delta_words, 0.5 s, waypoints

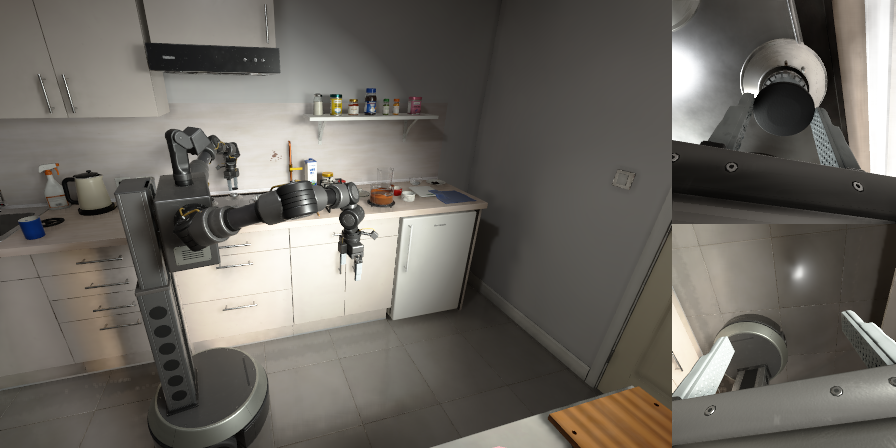R 60 622 1020, 0 100 0, 40 0 -92, 110. L -671 635 2047, 0 100 0, 25 0 97, 59. Base. Camera 1618, 0 40 92, 100 -1 0

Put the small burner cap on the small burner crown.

R right 0 L left 2 down 31 away 1 tipaway 0 close 10 B500500500
